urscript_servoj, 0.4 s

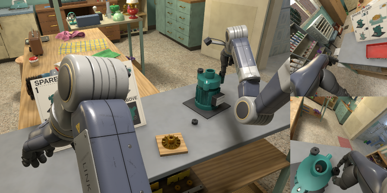R joints 23 32 30 95 -27 -86 14, 381 -578 187, 1 0 -100, 25 -97 0, 17, tips 15 24 124, 15 69 125, 6 43 71, -10 40 62, -22 39 55. L joints 50 66 -56 107 47 -99 35, 513 240 329, 0 0 -100, -100 -3 0, 96, tips 15 12 123, 21 -106 124, 4 -106 125, -13 -107 122, -28 -104 102. Torso joints 662. Base. Camera 224 432 667, 42 -73 -53, -88 -47 -4
servoj([0.4047, 0.5568, 0.5319, 1.6625, -0.4784, -1.4987, 0.2373]) # right
rq_move(210) # right
set_thumb([0.015, 0.024, 0.124]) # right
set_index([0.015, 0.069, 0.125]) # right
set_middle([0.006, 0.043, 0.071]) # right
set_ring([-0.010, 0.040, 0.062]) # right
set_little([-0.022, 0.039, 0.055]) # right
servoj([0.8683, 1.1475, -0.9702, 1.8688, 0.8122, -1.7288, 0.6056]) # left
rq_move(0) # left
set_thumb([0.015, 0.012, 0.123]) # left
set_index([0.021, -0.106, 0.124]) # left
set_middle([0.004, -0.106, 0.125]) # left
set_ring([-0.013, -0.107, 0.122]) # left
set_little([-0.028, -0.104, 0.102]) # left
set_torso([0.662])
set_base([0.000, 0.000, 0.0000])

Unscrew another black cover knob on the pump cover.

servoj([0.3207, 0.7817, 0.5436, 1.2986, -1.0380, -1.7398, 1.1366]) # right
rq_move(211) # right
set_thumb([0.015, 0.028, 0.124]) # right
set_index([0.015, 0.066, 0.125]) # right
set_middle([0.006, 0.044, 0.074]) # right
set_ring([-0.010, 0.041, 0.065]) # right
set_little([-0.021, 0.039, 0.058]) # right
servoj([0.8687, 1.1471, -0.9698, 1.8698, 0.8126, -1.7292, 0.6058]) # left
set_base([0.000, 0.000, -0.0003])
